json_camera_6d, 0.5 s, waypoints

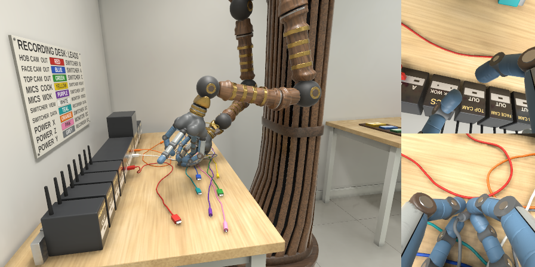R -94 125 1137, -73 66 -17, 10 35 93, 13, tips 0 -18 179, 13 -3 178, 3 15 180, -23 1 179. L -85 93 884, -39 90 17, 86 42 -28, 33, tips 0 26 163, 146 0 158, 0 -26 163, -143 0 160. Base. Camera 436, -3 -97 -25
{"right": {"position": [-0.094, 0.125, 1.137], "rotation": [-0.673, -0.663, 0.328, 0.104, 0.354, 0.930], "gripper": 0.013, "thumb": [0.000, -0.018, 0.179], "index": [0.013, -0.003, 0.178], "middle": [0.003, 0.015, 0.180], "ring": [-0.023, 0.001, 0.179]}, "left": {"position": [-0.085, 0.093, 0.884], "rotation": [0.323, -0.033, 0.946, 0.861, 0.424, -0.279], "gripper": 0.033, "thumb": [0.000, 0.026, 0.163], "index": [0.146, 0.000, 0.158], "middle": [0.000, -0.026, 0.163], "ring": [-0.143, 0.000, 0.160]}, "base": [0.000, 0.000, 0.000]}

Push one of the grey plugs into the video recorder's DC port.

{"right": {"position": [-0.094, 0.125, 1.137], "rotation": [-0.673, -0.663, 0.328, 0.104, 0.354, 0.929], "gripper": 0.054, "thumb": [0.000, -0.036, 0.179], "index": [0.036, 0.000, 0.179], "middle": [0.000, 0.037, 0.179], "ring": [-0.051, 0.000, 0.179]}, "left": {"position": [-0.085, 0.093, 0.884], "rotation": [0.323, -0.032, 0.946, 0.862, 0.424, -0.279], "gripper": 0.033, "thumb": [0.000, 0.027, 0.163], "index": [0.146, 0.000, 0.158], "middle": [0.000, -0.026, 0.162], "ring": [-0.147, 0.000, 0.157]}, "base": [0.000, 0.000, 0.000]}
